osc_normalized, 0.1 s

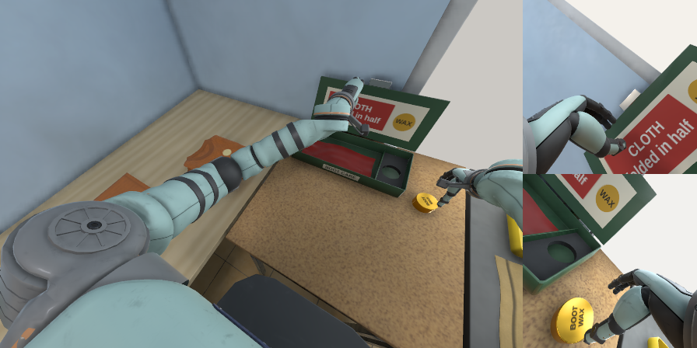R 620 -221 52, 1 0 -100, 100 -2 1, 72, tips 12 -3 105, 18 82 106, 3 82 105. L 719 91 208, 71 -2 -70, -70 1 -71, 28, tips 13 -19 105, 17 -60 106, 4 -60 105. Base. Camera 146 41 548, 48 36 -80, 51 -86 -8

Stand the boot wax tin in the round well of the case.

[-0.050, 0.034, -0.002, 0.000, 0.000, 0.000, -0.78, 0.000, 0.000, 0.000, 0.000, 0.000, 0.000, 0.000, 0.000, 0.000, 0.000, 0.000, 0.000, 0.000, 0.000, 0.000, 0.31, 0.000, 0.000, 0.000, 0.000, 0.000, 0.000, 0.000, 0.000, 0.000, 0.000, 0.000, 0.000]
